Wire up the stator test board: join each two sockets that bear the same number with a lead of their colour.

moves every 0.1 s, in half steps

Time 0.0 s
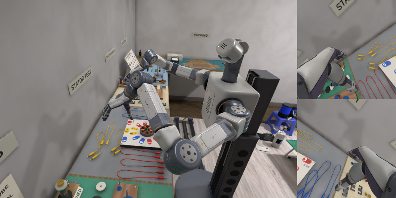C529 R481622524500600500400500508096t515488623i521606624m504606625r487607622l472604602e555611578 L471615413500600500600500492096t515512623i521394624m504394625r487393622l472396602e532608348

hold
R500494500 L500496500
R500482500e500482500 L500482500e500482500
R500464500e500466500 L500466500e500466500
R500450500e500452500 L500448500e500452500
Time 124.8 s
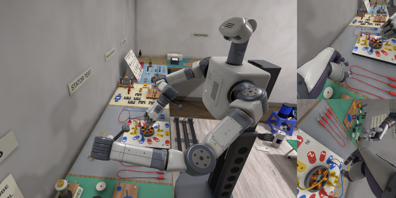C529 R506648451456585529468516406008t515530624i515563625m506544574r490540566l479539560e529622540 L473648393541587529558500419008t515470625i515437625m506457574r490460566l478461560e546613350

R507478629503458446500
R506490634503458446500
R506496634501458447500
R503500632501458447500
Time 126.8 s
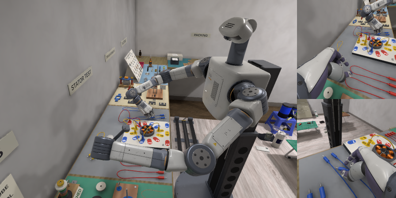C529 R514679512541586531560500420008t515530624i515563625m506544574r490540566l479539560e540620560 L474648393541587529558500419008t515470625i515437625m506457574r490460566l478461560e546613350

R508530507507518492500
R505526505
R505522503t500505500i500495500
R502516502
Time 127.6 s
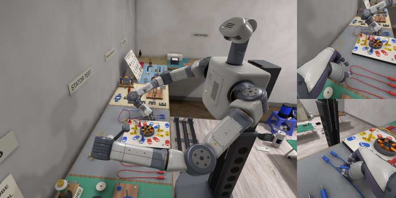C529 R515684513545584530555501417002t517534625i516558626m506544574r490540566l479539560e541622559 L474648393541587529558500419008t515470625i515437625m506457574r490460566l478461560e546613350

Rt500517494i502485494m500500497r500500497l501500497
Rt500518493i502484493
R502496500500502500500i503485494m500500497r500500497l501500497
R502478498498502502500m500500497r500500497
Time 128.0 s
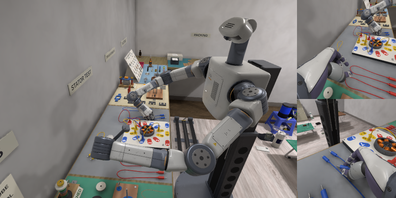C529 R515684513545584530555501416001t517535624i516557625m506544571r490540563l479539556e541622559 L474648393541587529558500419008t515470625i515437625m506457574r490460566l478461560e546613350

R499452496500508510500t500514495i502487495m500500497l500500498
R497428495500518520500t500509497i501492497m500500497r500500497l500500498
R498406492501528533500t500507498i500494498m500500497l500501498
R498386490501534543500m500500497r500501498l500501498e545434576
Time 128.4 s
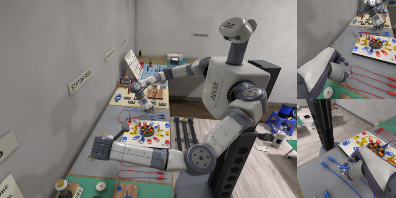C529 R514669512534590525543509410001t516534624i516557625m506544567r490540559l479540553e546616568 L473648393541587529558500419008t515470625i515437625m506457574r490460566l478461560e546613350

R491380477502538549500t501509497i501492497m500500497r500501498
R478390456503540551500t501511497i502490497m500500497l500501498
R464416428503540551500t500509497i501491497r500501498
R450446406503540551500t500508498i500493498m500501498l500501499
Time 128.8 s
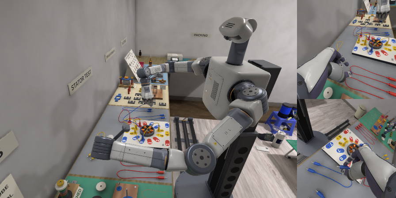C529 R508649502508597522512521403001t516535624i516557625m506544564r490541557l478541551e550606577 L474648393541587529558500419008t515470625i515437625m506457574r490460566l478461560e546613350

R441474396501540551500i501492497r499502499
R438488390501540551500t501510497i502490497l500501500
R438494388501540551500t501512496i502489496
R438494388503540551500t502514495i502487495
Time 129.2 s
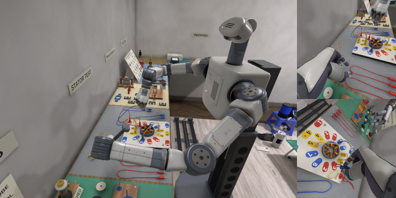C529 R495646481481595524478520404001t516535624i516557625m506545563r490543556l478542551e541609568 L474648393541587529558500418008t515470625i515437625m506457574r490460566l478461560e546613350

R435496387503542553500t502515495i502486494
R435496385503542554500t502517495i503484494
R435504385503540554500t502517494
R436516389503540553500
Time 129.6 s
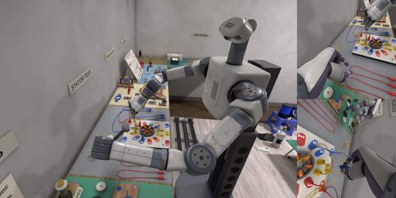C529 R482645459457584534448508415001t516535624i518557625m506545563r490543556l478542551e529615547 L473648393541587529558500418008t515470625i515437625m506457574r490460566l478461560e546613350

R441544404503542553500i501484493e472546369
R453582434505542552500e497558390
R472606463504536548500e517566417
R487604488504530540500e527564443
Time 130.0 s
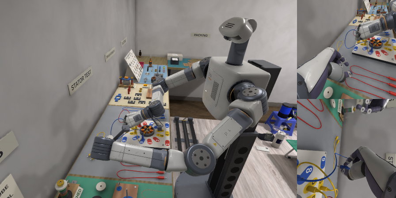C529 R473659447444567548428489431001t517535624i516557625m506545563r490543556l478542551e527626525 L473648393541587529558500419008t515470625i515437625m506457574r490460566l478461560e546613350

R494588501502520530500e525550462
R497566507503512516500t501514495i502487495
R497542505t499509497i501492497r500501499l500500499
R498522502t499507498i501494498
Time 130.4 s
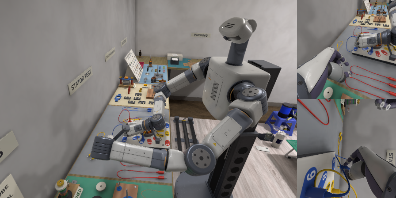C529 R472670448441561554425483437001t516535624i516558625m506545563r490543556l478542551e531633520 L473648393541587529558500418008t515470625i515437625m506457574r490460566l478461560e546614350

Rl501500500
Ri501493498m500500501r500500501
Rt500508498
hold
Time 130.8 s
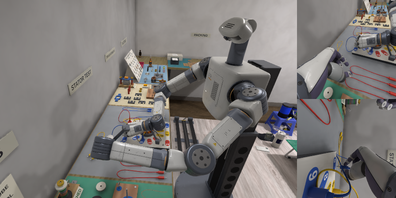C529 R472671448441561554425483437002t515535624i516558625m507545563r490543557l478542551e531633520 L474648393541587529558500419008t515470625i515437625m506457574r490460566l478461560e546614350

hold
R500500502
hold
R500500502
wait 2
R500504500503500495500
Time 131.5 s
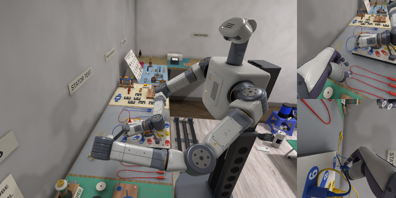C529 R472671449441561554425483437002t515535624i516558625m507545564r490543557l478542551e531633520 L474648393541587529558500419008t515470625i515437625m506457574r490460566l478461560e546614350

R500508500506498491500
R498508500507500492500
R498508500
R500508500
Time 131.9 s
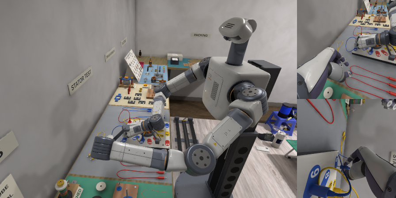C529 R472672449444561556424488436002t515535624i516558625m507545564r490543557l478542551e531633519 L474648393541587529558500419008t515470625i515437625m506457574r490460566l478461560e546614350

R500508500
R500506500
hold
hold
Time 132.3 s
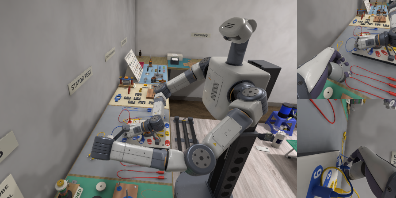C529 R472673449444561556424488436002t515535624i516558625m507545564r490543557l478542551e531633519 L474648393541587529558500419008t515470625i515437625m506457574r490460566l478461560e546614350

hold
hold
R500502500
R500504500
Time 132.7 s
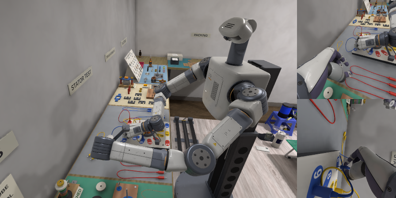C529 R472673449444561556424488436002t515535624i516558625m507545564r490543557l478542551e531633519 L474648393541587529558500419008t515470625i515437625m506457574r490460566l478461560e546614350

R500506502
R502508502
R500508502t501509497i502491497
R500508500500500498500t501510497i502489497
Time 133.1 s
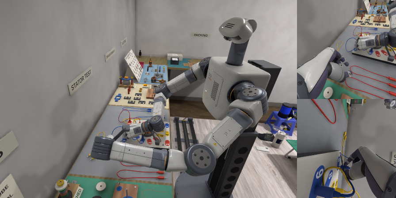C529 R472674449444561556424488436001t515535624i516558625m507545564r490543557l478542551e531634519 L474648393541587529558500419008t515470625i515437625m506457574r490460566l478461560e546614350

R500508502t501512496i502488496m500500499r500500499
R500510502t502513496i502486495
Rt501514495i502485494l499500500
R500508502t501510497i502489496m500500502r500499502l500499501
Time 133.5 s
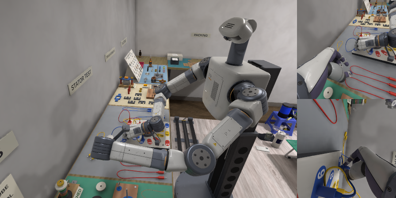C529 R472675449444561556424488436001t515536624i516558625m507545563r490543556l478542551e531634519 L474648393541587529558500419008t515470625i515437625m506457574r490460566l478461560e546614350

R500506502t501502499i501498499m500499506r500499504l501499503
Rt501497500i500503500m500497508r500497507l501497506
Rt501496500i500503500m500499508r500498508l501498507
Rt501496500i499503500r500499505
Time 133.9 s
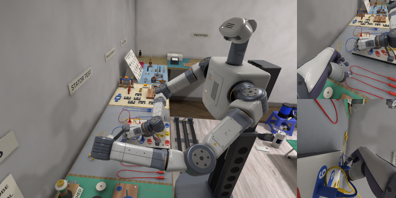C529 R472676449444562556424489436003t515534624i516561625m507543571r490540563l479539557e532634519 L474648393541587529558500419008t515470625i515437625m506457574r490460566l478461560e546614350

R498500500500500498500m500501503r500500502
R495490503501500485500t500498501i499500500m500500502r500500501l500500501
R489482504502498473500i500499500r500500501
R490484502503498477500
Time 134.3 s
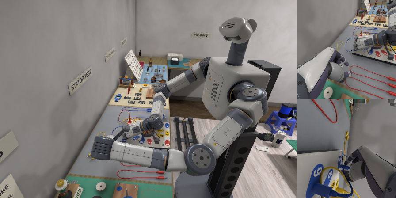C529 R472674450450566556423496436007t515531625i515562625m507543574r490540565l479539559e530633519 L474648393541587529558500419008t515470625i515437625m506457574r490460566l478461560e546614350

R496492501t500501500
hold
hold
R500500500
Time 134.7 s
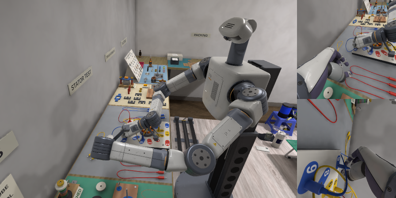C529 R471673450452568556424500435006t515531625i515561625m507543574r490540566l478539559e530632519 L474648393541587529558500419008t515470625i515437625m506457574r490460566l478461560e546614350

Rt500506499i501495500
hold
Rt500506500i501495500
Rt501507498i501493498
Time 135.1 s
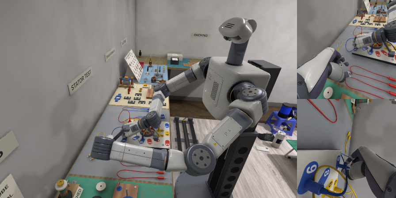C529 R471673450452568556424500435001t515535625i516559626m507543574r490540566l478539559e530632519 L474648393541587529558500419008t515470625i515437625m506457574r490460566l478461560e546614350

Rt503522491i504477490m500500498r500500498l500501498
Rt505536482i507464480m500500497r500500497l501500497
R502504502500500498500t505539479i508462477m500500497l501501497
R506510501t504535482i507465480m500500497r500500497l501501497
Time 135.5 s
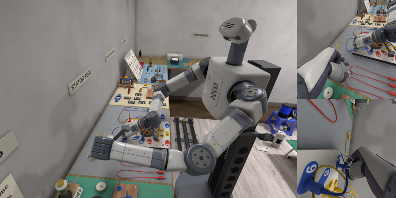C529 R471673450453568556424500435000t515538624i516557625m507543571r490540563l479540557e530632519 L473648393541587529558500419008t515470625i515437625m506457574r490460566l478461560e546614350

R509520502499502496500t505535481i508464479m500500497r500500497
R507530503t505536480i508462477m500500497l500500498e504504501
R507534503499500494500t506536480m500500497r500500497l500500498
R509532502m500500497l500500498
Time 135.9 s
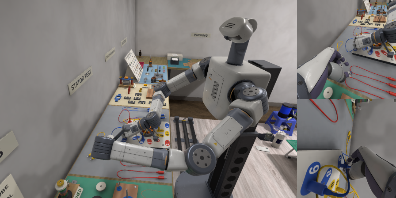C529 R471675450453569556423500436000t512540623i516558626m507544568r490540560l479540554e530632519 L474648393540587529558500419008t515470625i515437625m506457574r490460566l478461560e546613350

R509524502
R505508497502500498500m500500497r500501498l500501498
R505500493502500500500
R502494491502498502500
